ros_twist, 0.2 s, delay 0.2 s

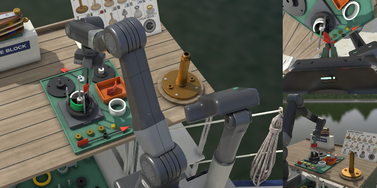R 552 57 211, -27 21 -94, -62 -78 0, 6. Base. Camera -602 515 1580, 56 -34 -76, -46 -89 6

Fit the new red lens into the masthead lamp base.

twist: {linear: {x: 0.002, y: -0.003, z: -0.135}, angular: {x: 0.00, y: 0.00, z: 0.00}}
gripper: {position: 0.004}
cmd_vel: {linear: {x: 0.000, y: 0.000}, angular: {z: 0.00}}
